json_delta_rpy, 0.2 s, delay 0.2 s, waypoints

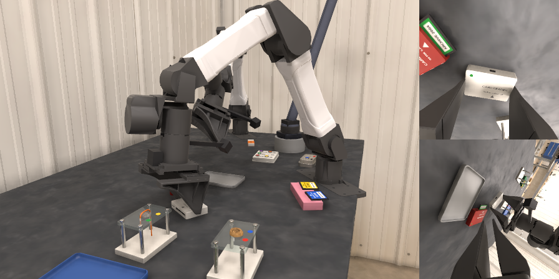R 303 184 90, 39 75 -53, -26 64 72, 12. L 428 356 17, 12 3 -99, -24 97 0, 69. Camera 568 997 303, -27 -94 -23, -96 28 -2

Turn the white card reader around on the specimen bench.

{"right": {"position": {"x": 0.3, "y": 0.1, "z": 0.9}, "rotation": {"roll": -0.1, "pitch": 0.0, "yaw": 0.0}}, "left": {"position": {"x": -11.8, "y": -2.9, "z": 0.2}, "rotation": {"roll": 0.1, "pitch": 0.1, "yaw": 25.4}, "grip": 0.88}}
